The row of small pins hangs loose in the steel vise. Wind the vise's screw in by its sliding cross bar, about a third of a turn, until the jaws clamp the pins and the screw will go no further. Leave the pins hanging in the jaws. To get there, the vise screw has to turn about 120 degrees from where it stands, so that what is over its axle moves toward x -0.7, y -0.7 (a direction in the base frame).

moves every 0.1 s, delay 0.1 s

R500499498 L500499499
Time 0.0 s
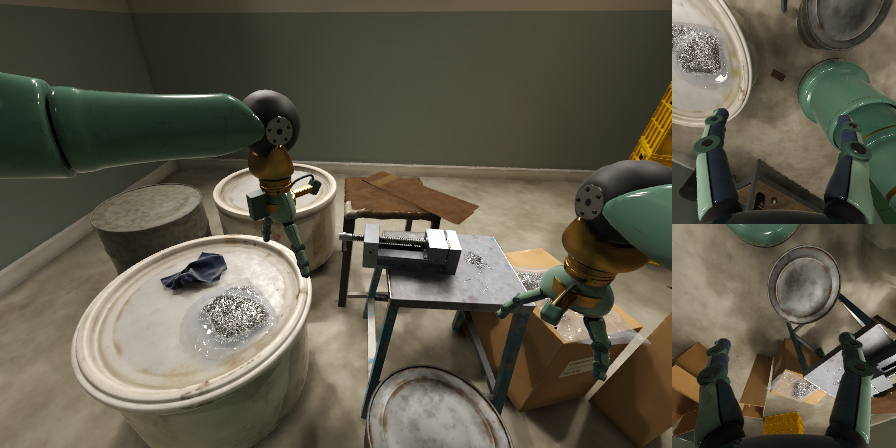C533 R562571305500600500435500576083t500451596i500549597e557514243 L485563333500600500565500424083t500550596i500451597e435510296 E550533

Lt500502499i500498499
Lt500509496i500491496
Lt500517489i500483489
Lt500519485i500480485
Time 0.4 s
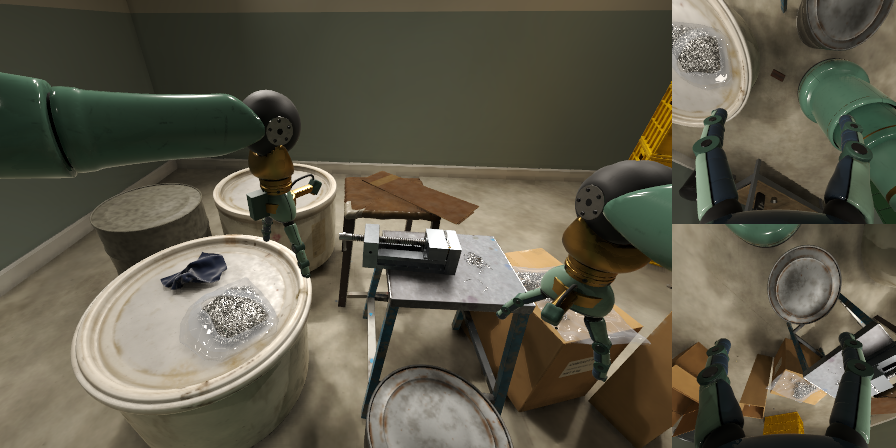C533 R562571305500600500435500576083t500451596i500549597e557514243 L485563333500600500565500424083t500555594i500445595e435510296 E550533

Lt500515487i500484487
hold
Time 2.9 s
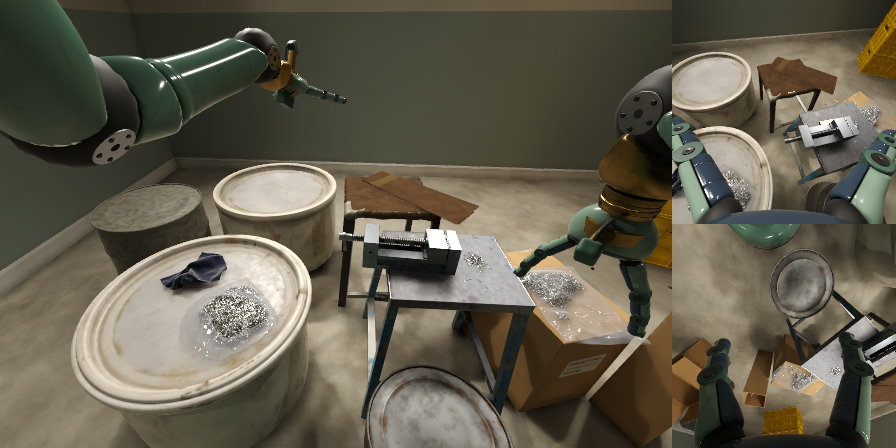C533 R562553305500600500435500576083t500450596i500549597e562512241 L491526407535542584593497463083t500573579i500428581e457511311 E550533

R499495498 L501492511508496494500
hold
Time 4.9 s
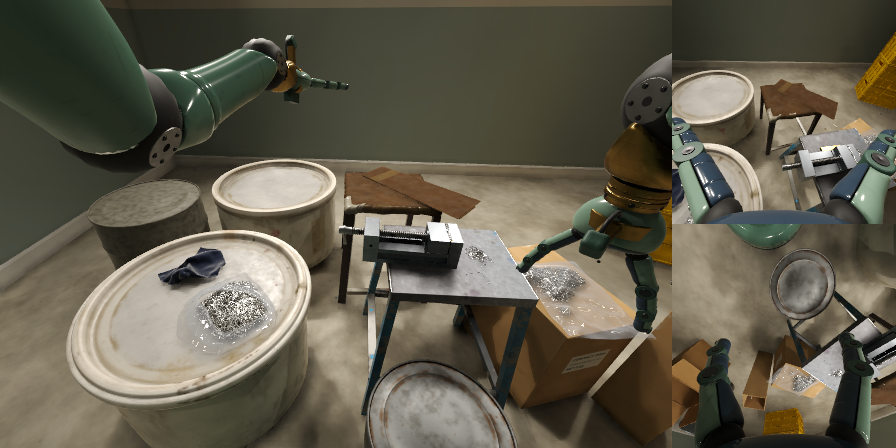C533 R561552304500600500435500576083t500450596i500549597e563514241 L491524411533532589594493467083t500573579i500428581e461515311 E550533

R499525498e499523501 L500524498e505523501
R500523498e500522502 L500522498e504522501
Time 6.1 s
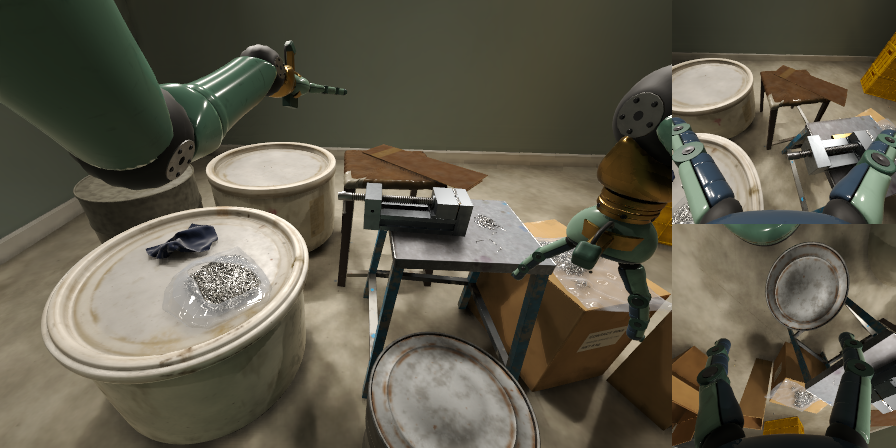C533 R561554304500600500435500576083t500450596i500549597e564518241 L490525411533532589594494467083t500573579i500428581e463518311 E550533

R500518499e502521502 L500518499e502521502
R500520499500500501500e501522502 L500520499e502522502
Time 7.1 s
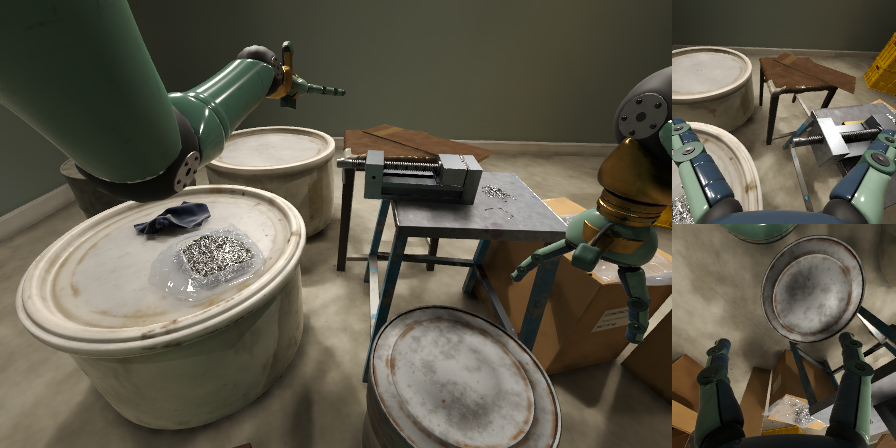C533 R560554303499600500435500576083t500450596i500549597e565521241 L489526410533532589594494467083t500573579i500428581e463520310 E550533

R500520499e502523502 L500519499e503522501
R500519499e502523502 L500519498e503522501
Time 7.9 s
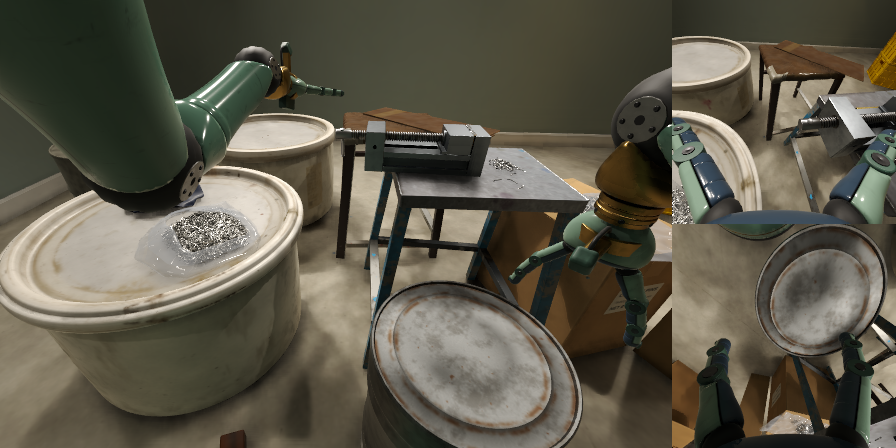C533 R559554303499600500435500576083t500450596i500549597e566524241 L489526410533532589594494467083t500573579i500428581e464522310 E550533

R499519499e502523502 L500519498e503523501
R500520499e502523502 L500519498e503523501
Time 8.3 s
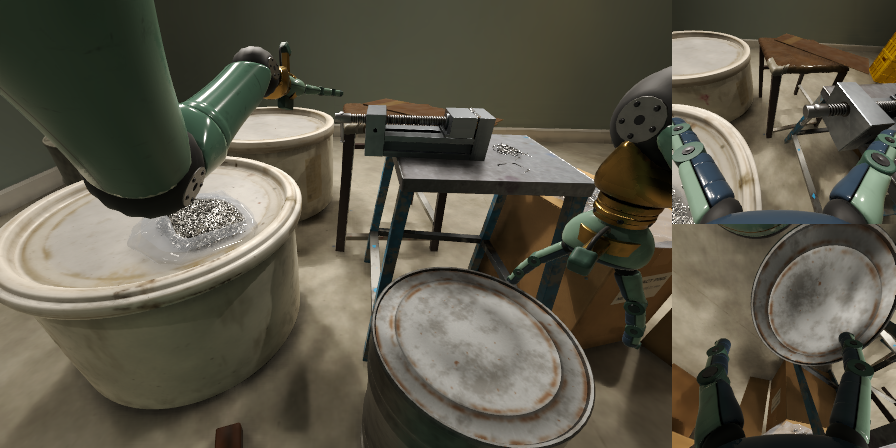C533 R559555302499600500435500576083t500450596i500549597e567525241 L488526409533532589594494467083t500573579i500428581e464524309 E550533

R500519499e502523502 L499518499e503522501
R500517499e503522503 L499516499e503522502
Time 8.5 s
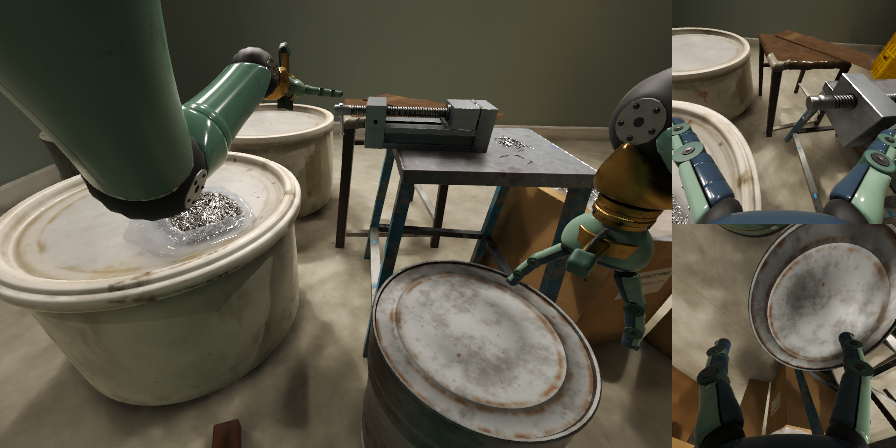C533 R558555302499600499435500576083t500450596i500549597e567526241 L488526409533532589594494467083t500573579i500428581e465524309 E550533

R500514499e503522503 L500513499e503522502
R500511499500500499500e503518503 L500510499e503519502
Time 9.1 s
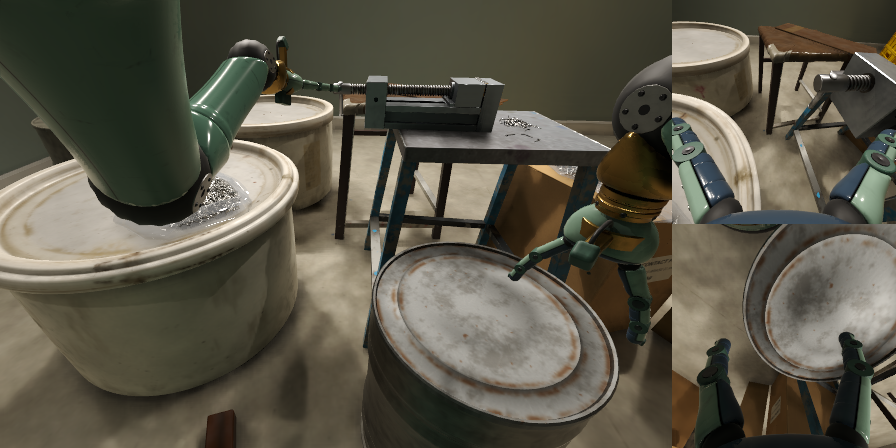C533 R558553302500600500435500576083t500450596i500549597e568526242 L487524409533532589594494467083t500573579i500428581e465524309 E550533

L500499499
hold
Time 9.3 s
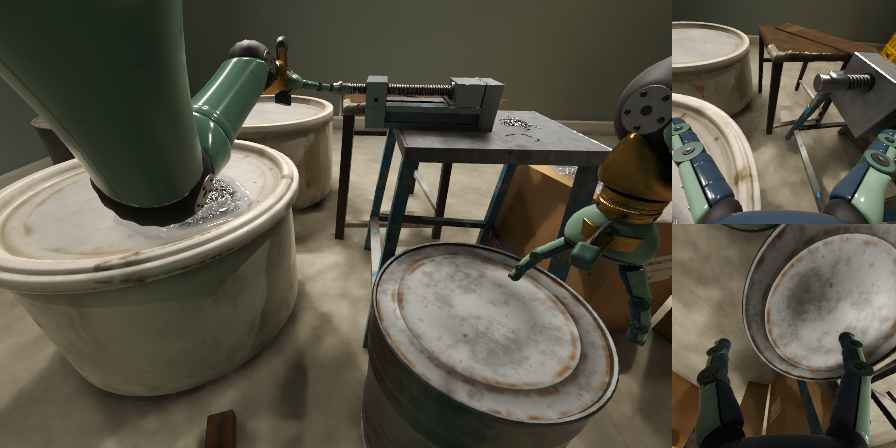C533 R558553302500600500435500576083t500450596i500549597e568526241 L488524409533532589594494467083t500573579i500428581e465524309 E550533

hold
E479500
hold
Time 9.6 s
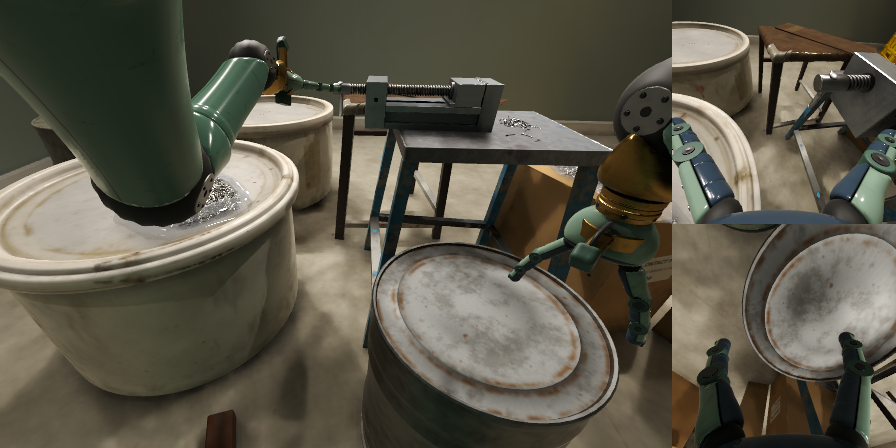C533 R557553303500600500434500575083t500450596i500549597e568526242 L485524409532532589595494469083t500573579i500428581e464524309 E549533

hold
hold
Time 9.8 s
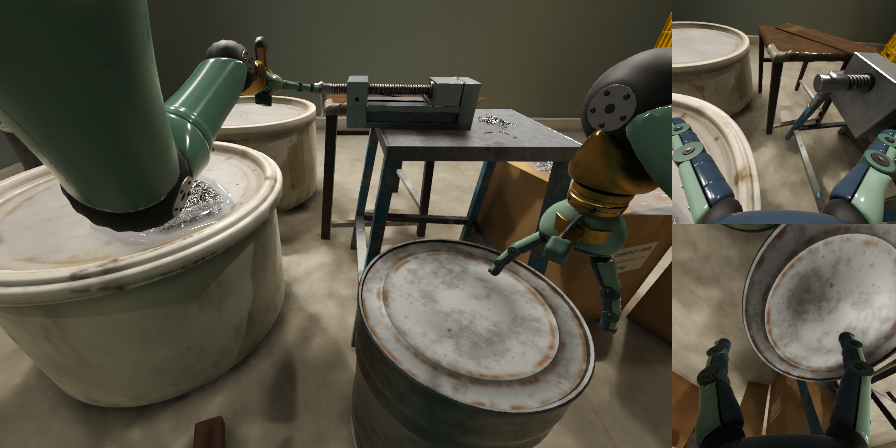C533 R553553305500600500430500572083t500450596i500549597e567526246 L476524407527532591596494474083t500573579i500428581e460524307 E546533

hold
hold
L502511509500496500500
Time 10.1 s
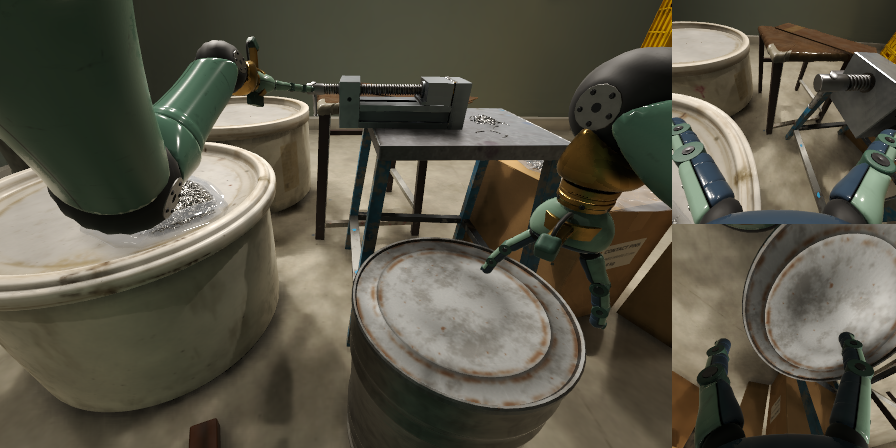C533 R553553306500600500430500571083t500450596i500549597e567526246 L474524407526532591596494474083t500573579i500428581e460524306 E546533

L505522518500492501500
L506523522500491502500
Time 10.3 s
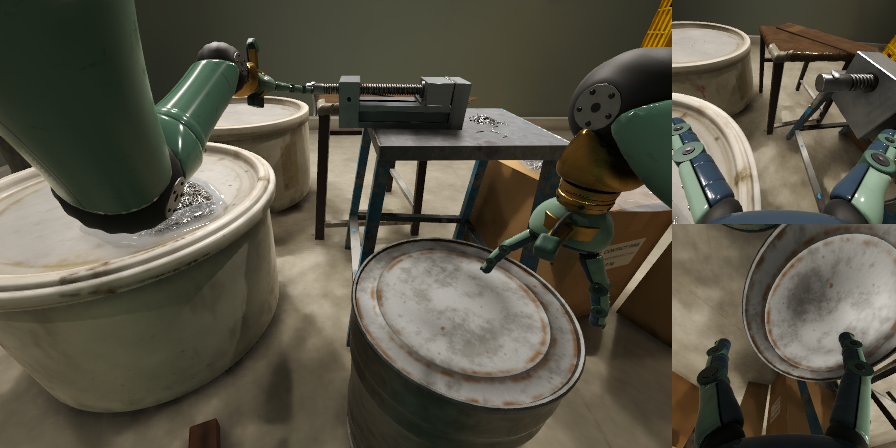C533 R553553306500600500430500571083t500450596i500549597e567526246 L475528410523532592597494478083t500573579i500428581e464524309 E546533

L505519521501491503500
L504515520501491503500
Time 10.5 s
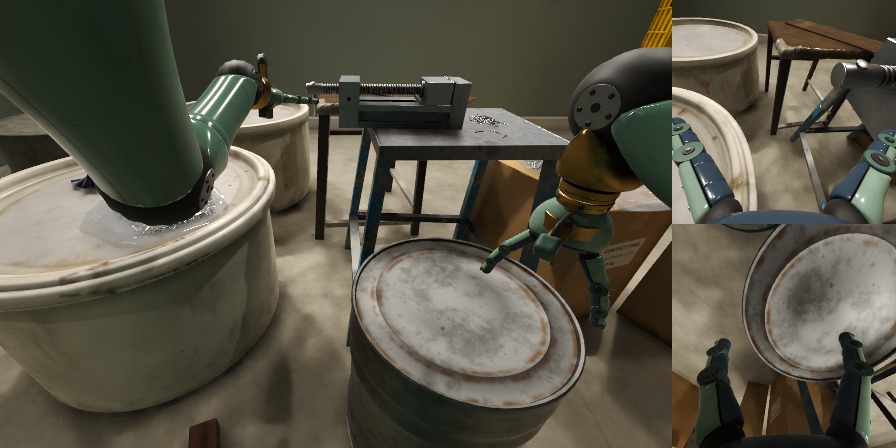C533 R553553306500600500430500571083t500450596i500549597e567526246 L476532415516532593599496485083t500573579i500428581e470523313 E546533

L503511519500491502500
L502505517500494501500
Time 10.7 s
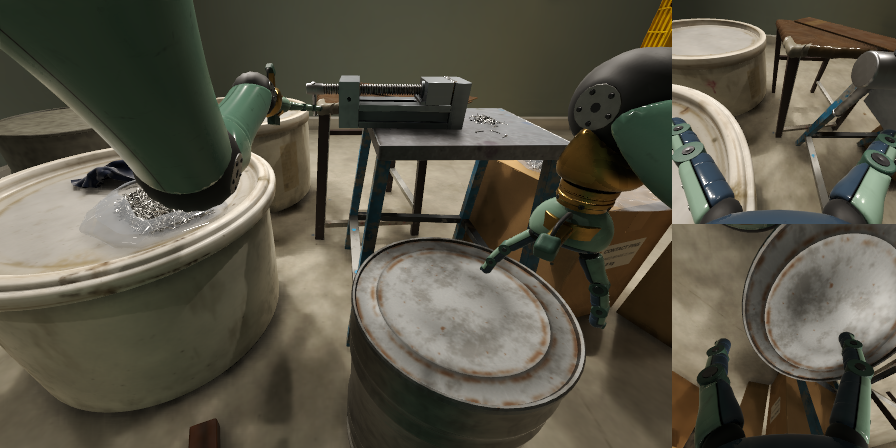C533 R553553306500600500430500571083t500450596i500549597e567526246 L477536420509532594600498491083t500573579i500428581e475521317 E546533

L501501515500497501500
L500498514500498501500
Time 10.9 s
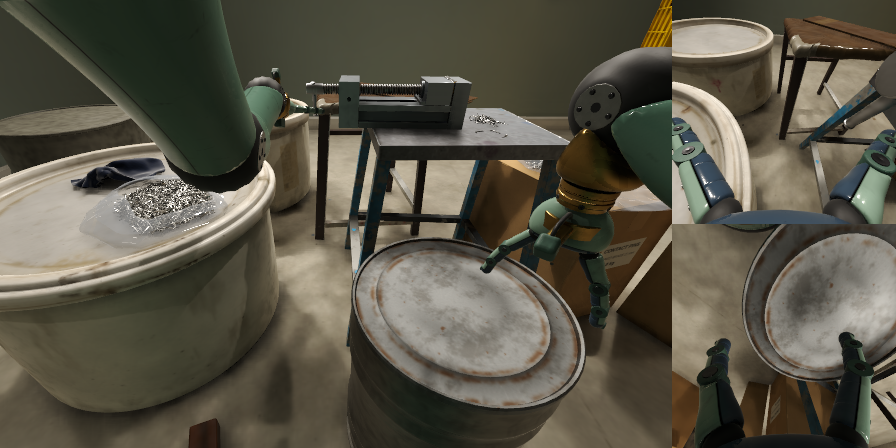C533 R553553305500600500430500571083t500450596i500549597e567526246 L477537423505532594600498495083t500573579i500428581e477518320 E546533

L500496513500498500500
L499492512500497500500
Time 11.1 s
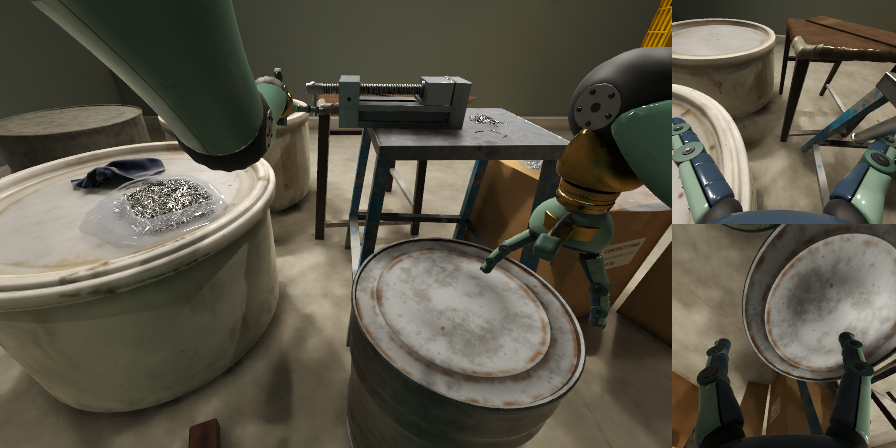C533 R553553305500600500430500571083t500450596i500549597e567526246 L477537427504533594600499496083t500573579i500428581e478514324 E546533

L498490512500497500500
L497488510500497500500
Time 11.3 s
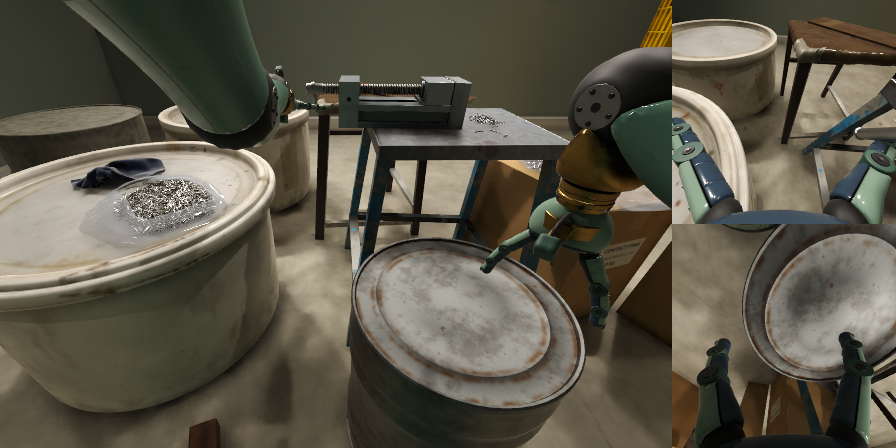C533 R553553305500600500430500571083t500450596i500549597e567526246 L477536430502533594600499498083t500573579i500428581e479509327 E546533

L497485508500497500500
L498483507500498499500
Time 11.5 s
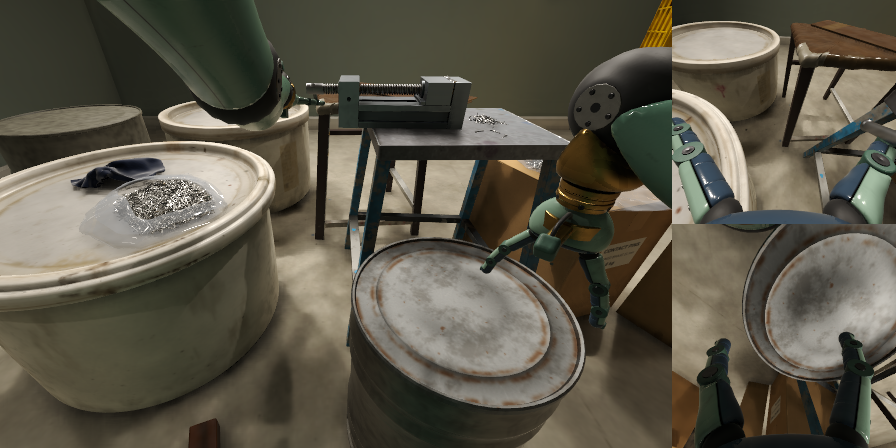C533 R553553305500600500430500571083t500450596i500549597e567526246 L476533432500533595600499500083t500573579i500428581e480505330 E546533

L498482505500500498500
L499482502500502497500
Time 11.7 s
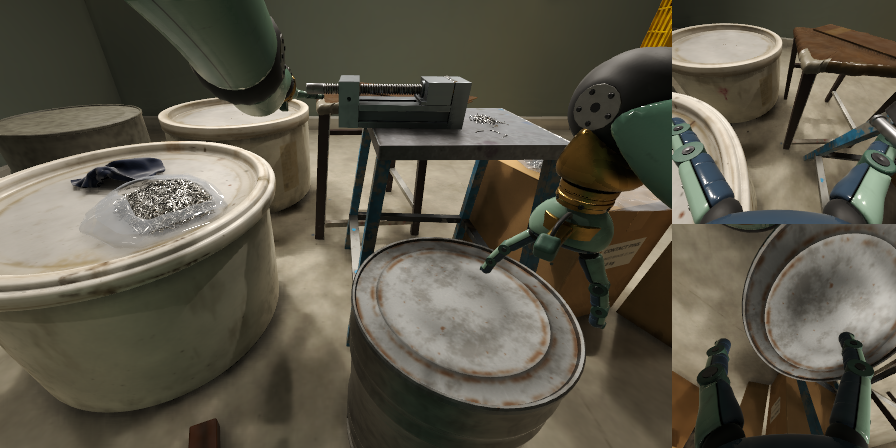C533 R553553305500600500430500571083t500450596i500549597e567526246 L476530434499533595600499501083t500573579i500428581e480501332 E546533

L501483500500503497500
R500499499 L501488499500503498500
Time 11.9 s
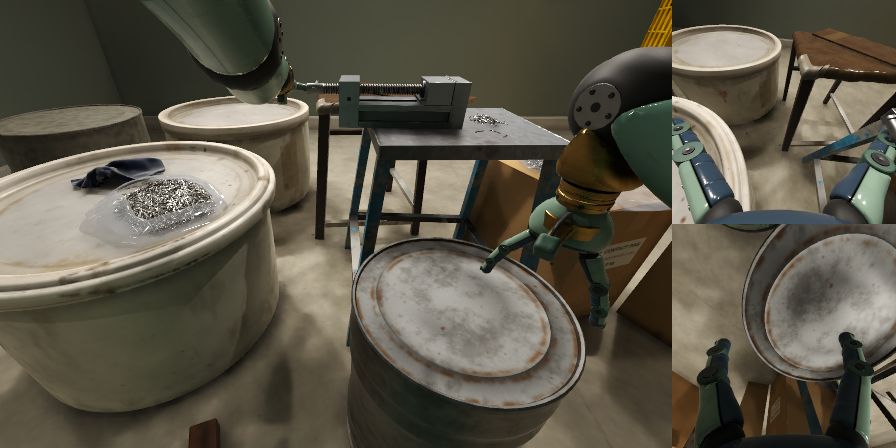C533 R553553305500600500430500571083t500450596i500549597e567526246 L475527435502533595600497499083t500573579i500428581e479500332 E546533

hold
hold
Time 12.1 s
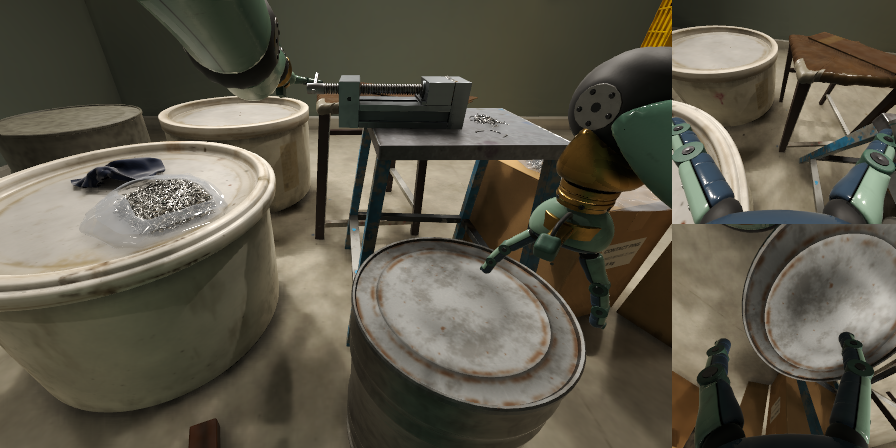C533 R553553305500600500430500571083t500450596i500549597e567526246 L476525435504533594600496497083t500573580i500428581e479500332 E546533

hold
L501497497
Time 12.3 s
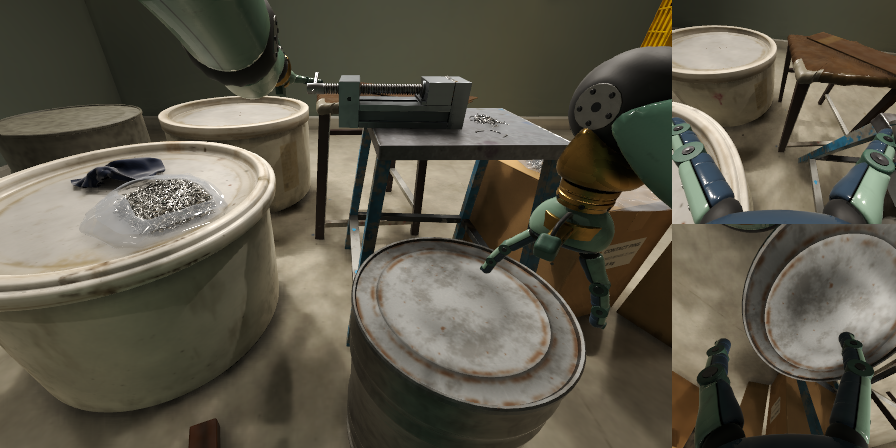C533 R553553305500600500430500571083t500450596i500549597e567526246 L476525435504533594600496497083t500573580i500428581e479500332 E546533

L501495496500500499500
L501493495500501499500
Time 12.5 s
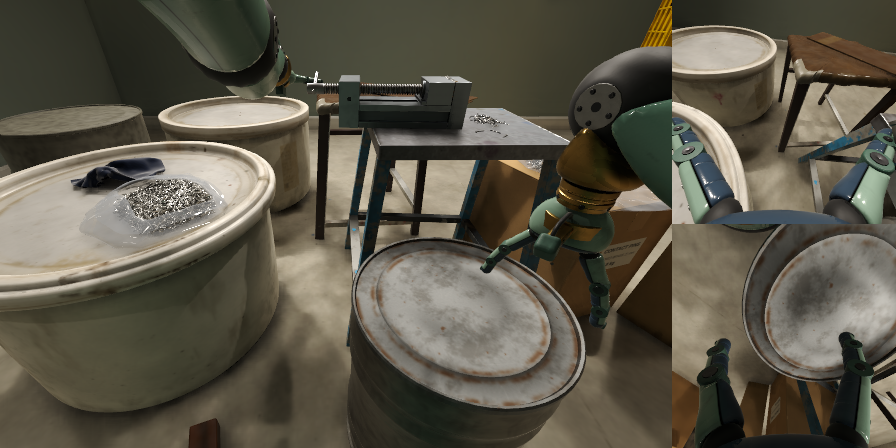C533 R553553305500600500430500571083t500450596i500549597e567526246 L476525435504533594600495497083t500572580i500428581e479500332 E546533

L501494496500502499500
L501494497500502499500t500502498
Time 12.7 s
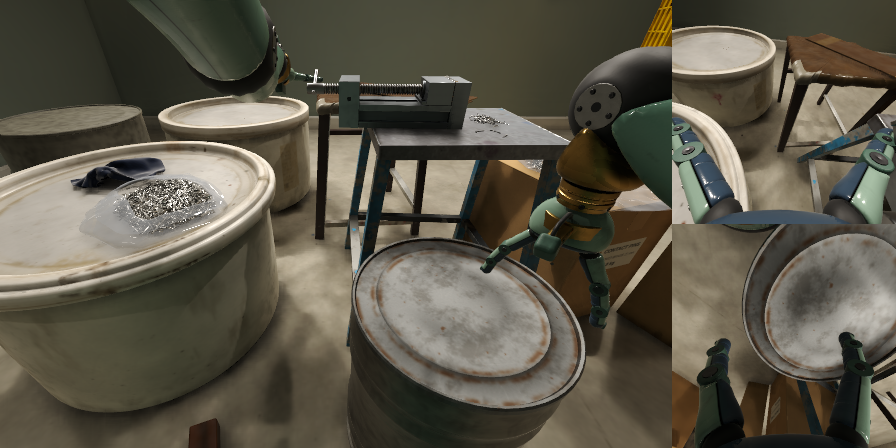C533 R553553305500600500430500571083t500450596i500549597e567526246 L476524435506533594600495496083t500572580i500428581e478502331 E546533

L501494497500502499500
L502494496500502498500
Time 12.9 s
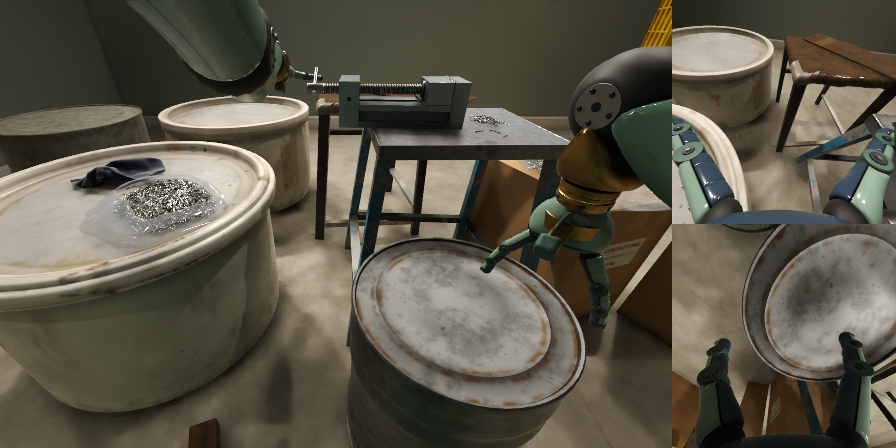C533 R553553305500600500430500571083t500450596i500549597e567526246 L476523435507533594600494494083t500572580i500428581e478502331 E546533

L502495496500502498500t500502497
L501495496500502499500
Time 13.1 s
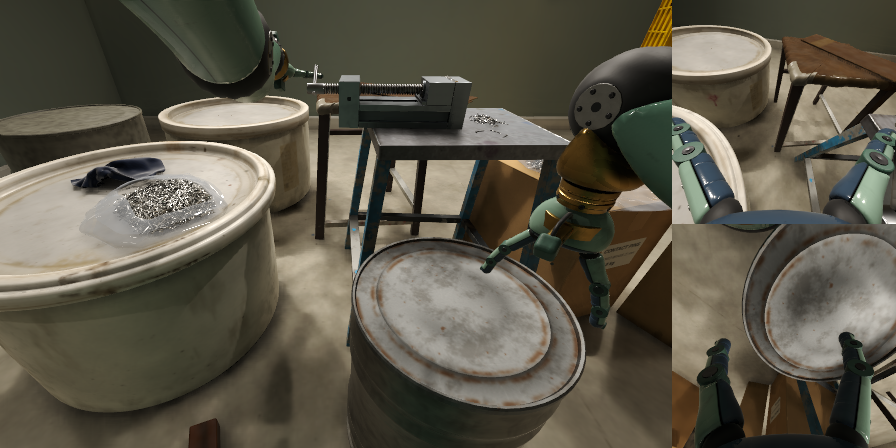C533 R553553305500600500430500571083t500450596i500549597e567526246 L477522434509532594599493493083t500572580i500428581e477502331 E546533

L500495496500502500500t500502497
L500495496500502499500
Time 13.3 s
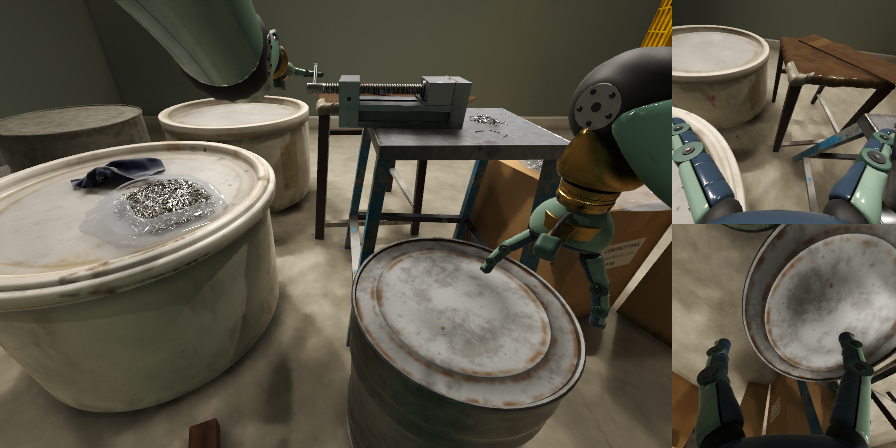C533 R553553305500600500430500571083t500450596i500549597e567526246 L477522434511533594599493491083t500572580i500428581e477503330 E546533

L501494496500503499500t500503496
L501495496500503499500
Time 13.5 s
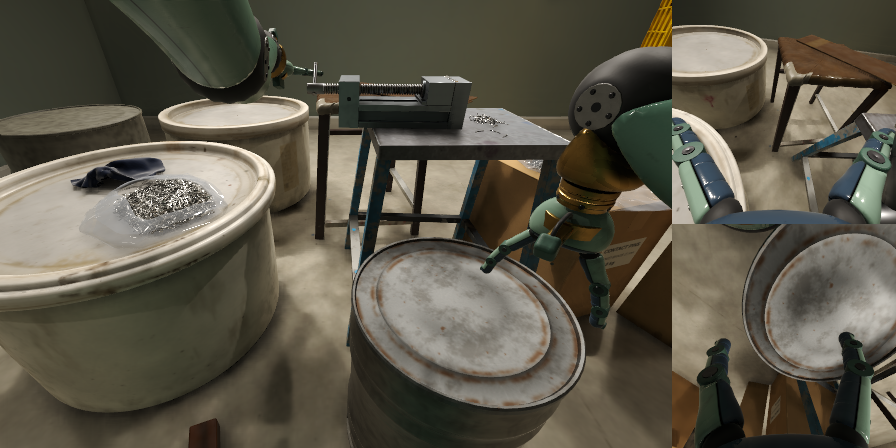C533 R553553305500600500430500571083t500450596i500549597e567526246 L477521434513533594599492489083t500572580i500428581e476503330 E546533

L501495496501502499500
L501495495501502499500
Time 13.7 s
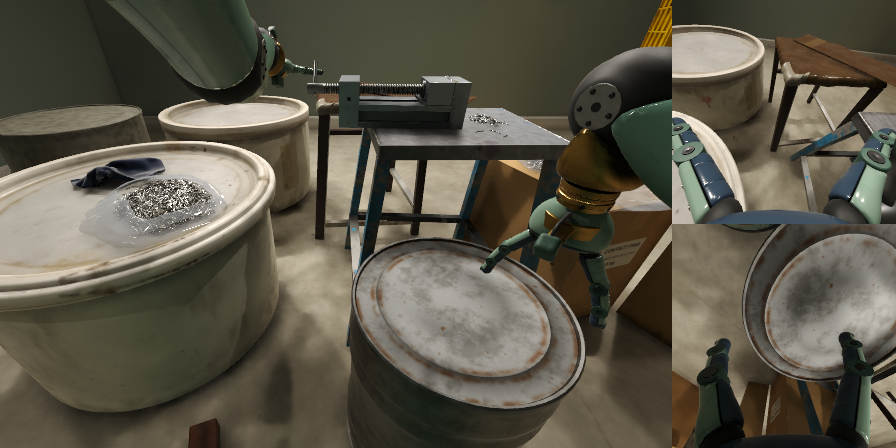C533 R553553305500600500430500571083t500450596i500549597e567526246 L477520433514532594599492488083t500572580i500428581e476504330 E546533

L501496495t500503496
L500495495500502499500t500505494
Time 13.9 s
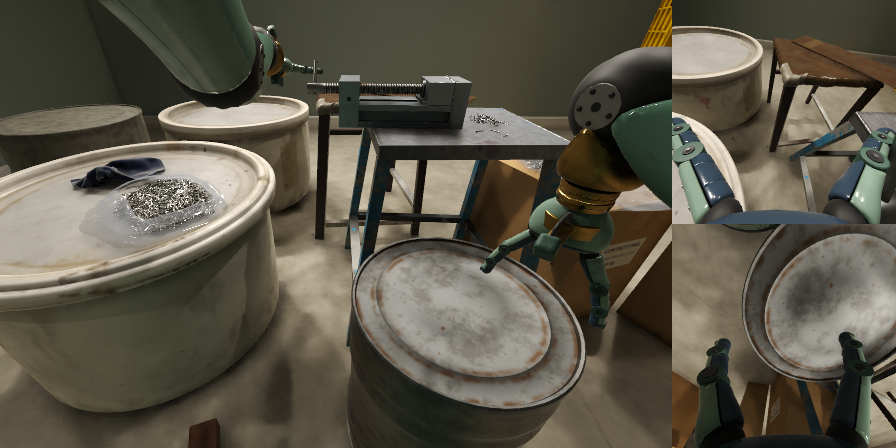C533 R553553305500600500430500571083t500450596i500549597e567526246 L477520433515532594599491487083t500571582i500428581e475504329 E546533

L500495494t500506492
L500498498500500500500t500507491
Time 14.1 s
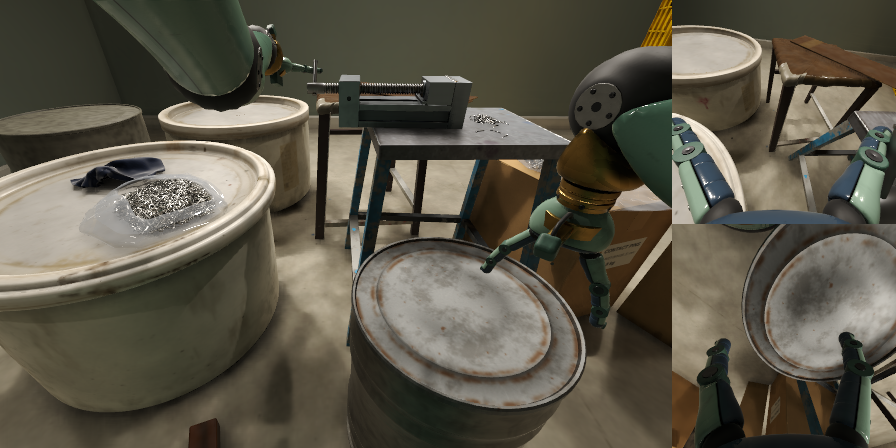C533 R553553305500600500430500571083t500450596i500549597e567526246 L477520432516532593599491486083t500569583i500428581e475505329 E546533

L501498499t500509489
Lt500508489
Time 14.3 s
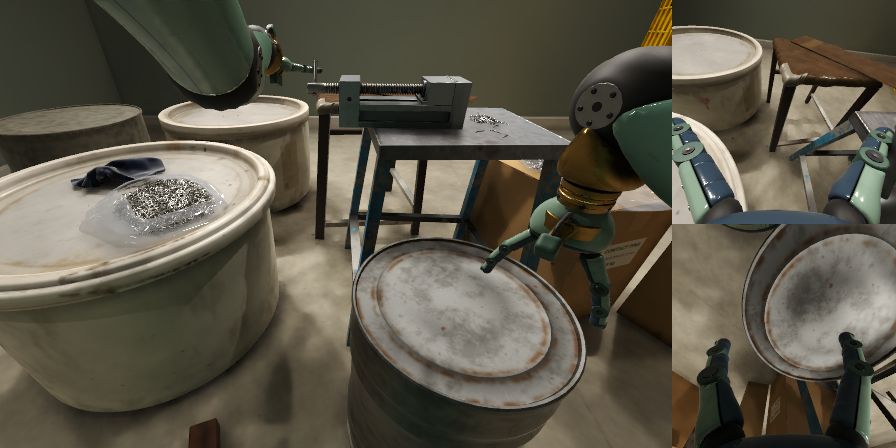C533 R553553305500600500430500571083t500450596i500549597e567526246 L477520433516532593599492487083t500571581i500428581e475504329 E546533

Lt500508489
Lt500508488
Lt500508488
L501497496500502499500t500508488
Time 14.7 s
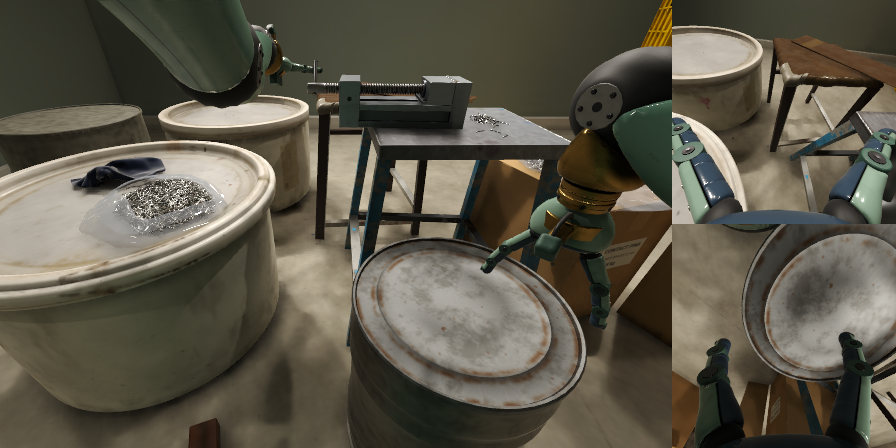C533 R553553305500600500430500571083t500450596i500549597e567526246 L477520433515532593599492487083t500572580i500428581e475504329 E546533

L497497495
L491496493t500509487
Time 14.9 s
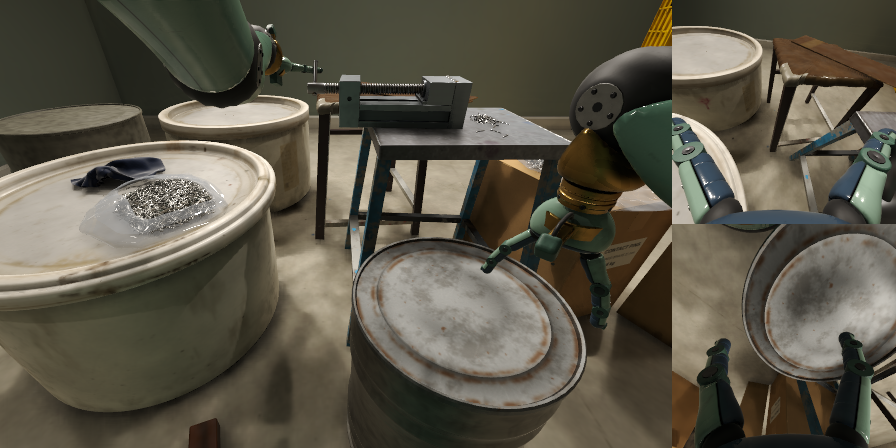C533 R553553305500600500430500571083t500450596i500549597e567526246 L476520433517532593599491486083t500572580i500428581e475504329 E546533

L482495489t500509487
L475493484t500509487
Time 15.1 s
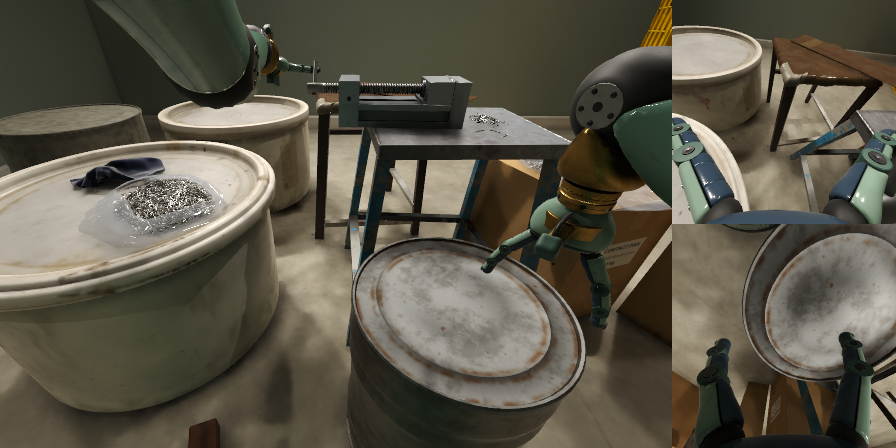C533 R553553305500600500430500571083t500450596i500549597e567526246 L474520432516532593599492486083t500573579i500428581e472505328 E546533

L470491474t500508487
L469492467t500503497
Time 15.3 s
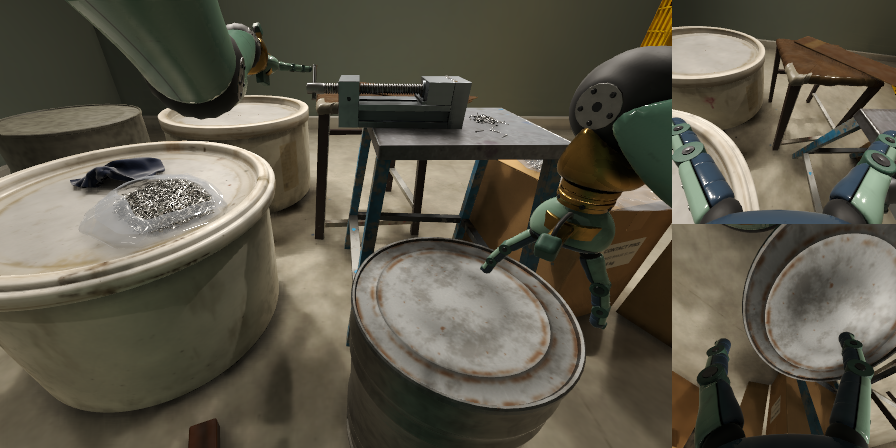C533 R553553305500600500430500571083t500450596i500549597e567526246 L468518428517532593599491485083t500574578i500428581e466510324 E546533

L473491462t500500501
L479489460
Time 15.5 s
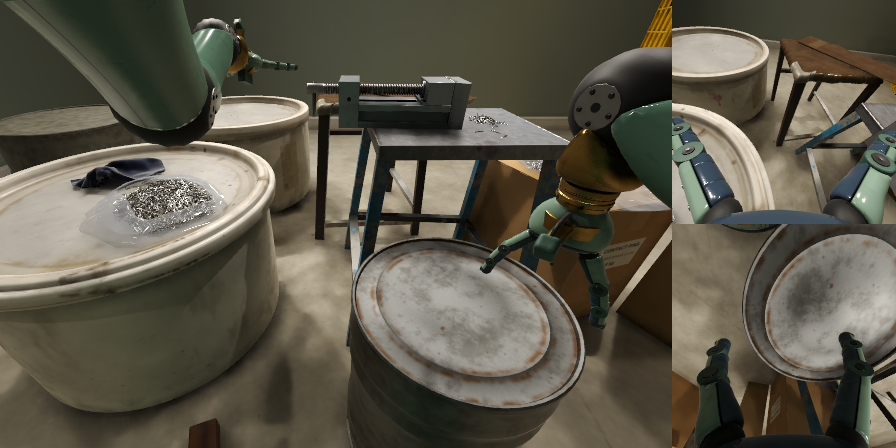C533 R553553305500600500430500571083t500450596i500549597e567526246 L461517421517532593598491485083t500574578i500428581e461515317 E546533

L487490465
L493491474
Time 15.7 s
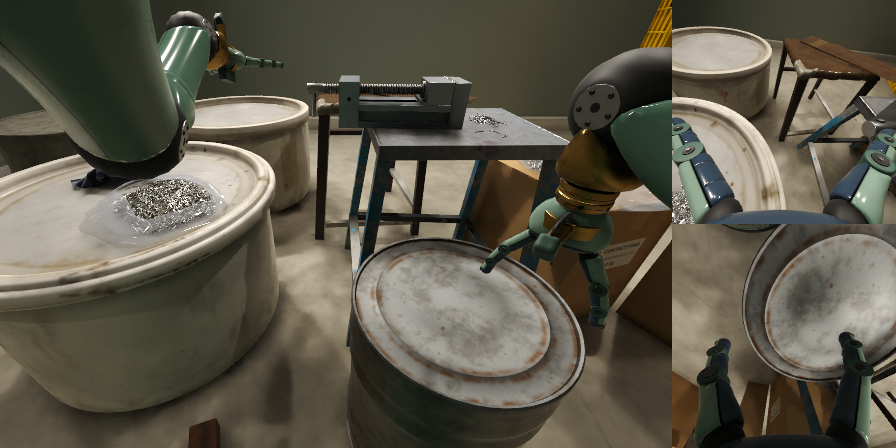C533 R553553306500600500430500571083t500450596i500549597e567526246 L457515413517532593598491485083t500573579i500428581e458519311 E546533

L497494485
Lt500500501
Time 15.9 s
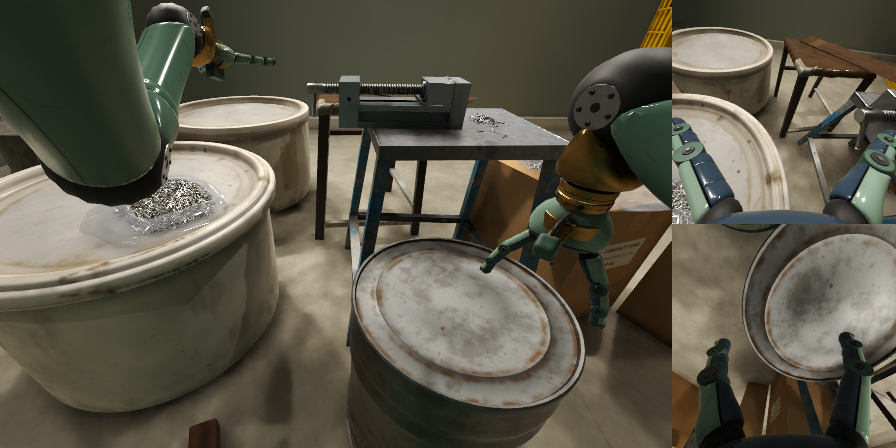C533 R553553306500600500430500571083t500450596i500549597e567526246 L456514408517532593598491485083t500574578i500428581e457521309 E546533

hold
hold
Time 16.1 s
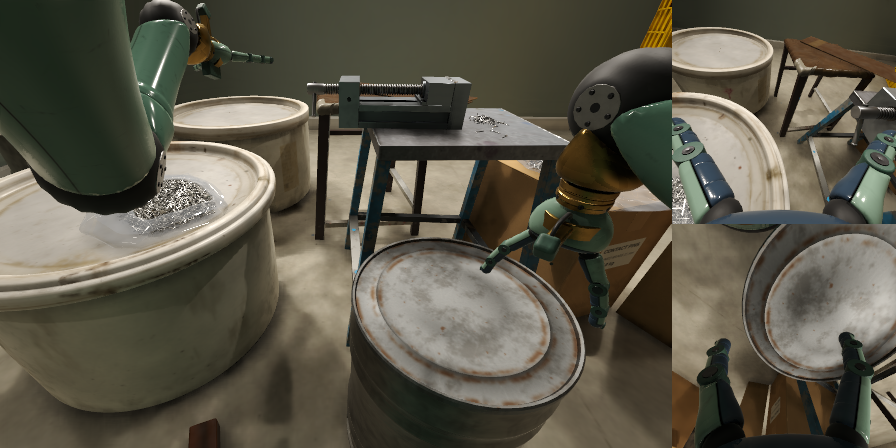C533 R553553306500600500430500571083t500450596i500549597e567526246 L456513408517532593598491485083t500573579i500428581e457521308 E546533

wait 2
L501499501
hold
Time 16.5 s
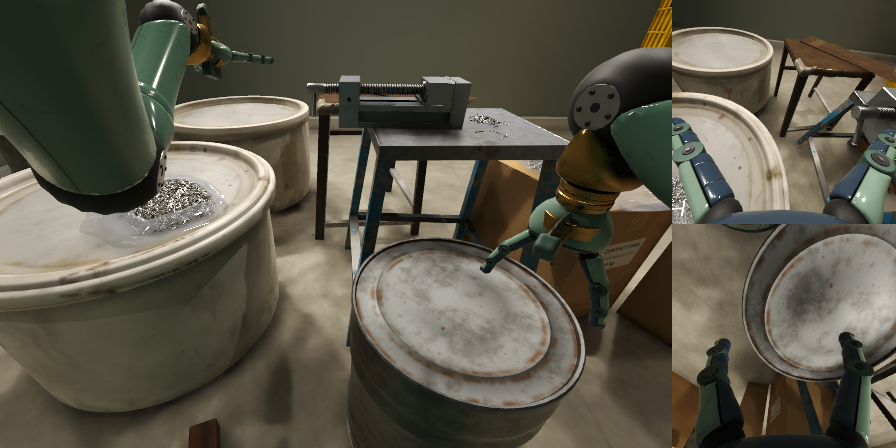C533 R553553306500600500430500571083t500450596i500549597e567526246 L457513408517532593598491485083t500573579i500428581e457521309 E546533

hold
hold
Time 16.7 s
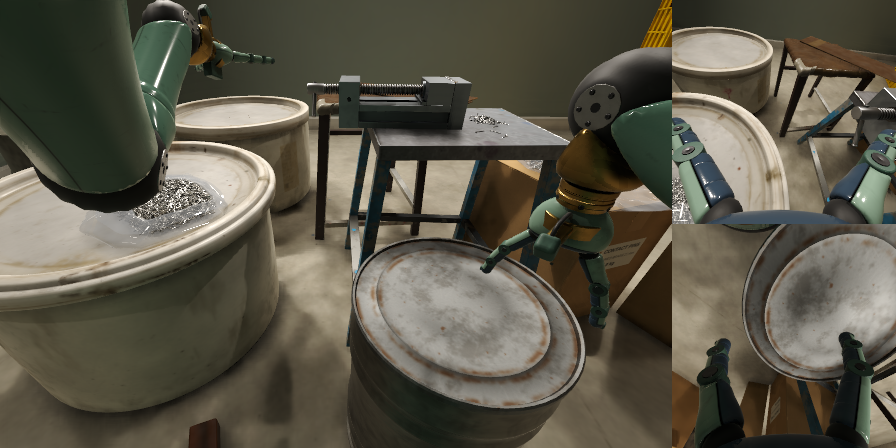C533 R553553306500600500430500571083t500450596i500549597e567526246 L457514408517532593598491485083t500573579i500428581e457521309 E546533

hold
hold
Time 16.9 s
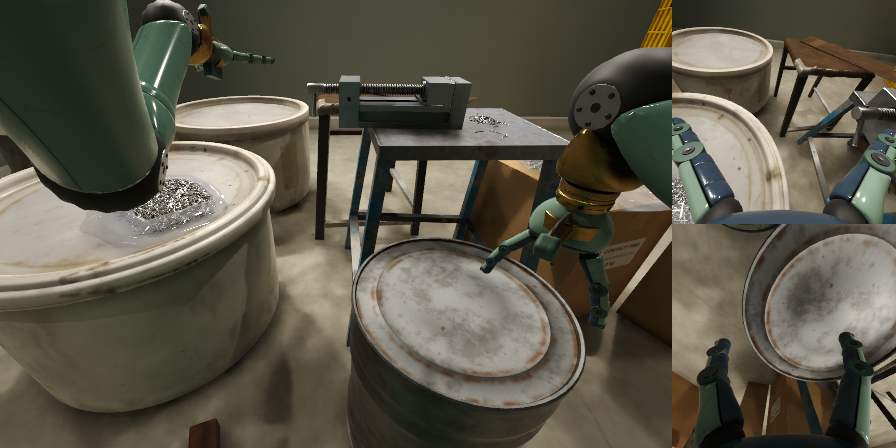C533 R553553306500600500430500571083t500450596i500549597e567526246 L457513408517532593598491485083t500573579i500428581e457521309 E546533

hold
hold
